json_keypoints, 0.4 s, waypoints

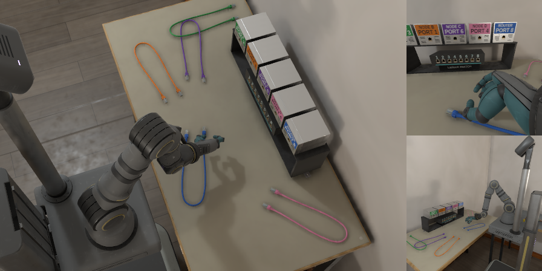R 433 197 850, 31 66 -69, 92 -40 3, 11, tips 14 23 90, 15 56 91, 5 36 62. Base. Camera 123 -491 2351, 17 42 -89, 94 -35 2
{"arm": {"points": [395.5, 117.8, 932.7, 418.6, 202.7, 849.7, 446.8, 190.5, 850.8], "thumb": [14.5, 22.8, 90.1], "index": [14.8, 56.4, 91.1], "middle": [4.9, 36.1, 62.5]}, "base": [0.0, 0.0, 0.000]}

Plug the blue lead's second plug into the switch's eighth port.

{"arm": {"points": [391.3, 121.8, 923.8, 408.3, 207.6, 840.2, 437.2, 196.5, 840.3], "thumb": [13.9, 23.0, 90.2], "index": [14.8, 56.4, 91.2], "middle": [4.8, 36.3, 62.7]}, "base": [-0.1, 0.0, 0.000]}
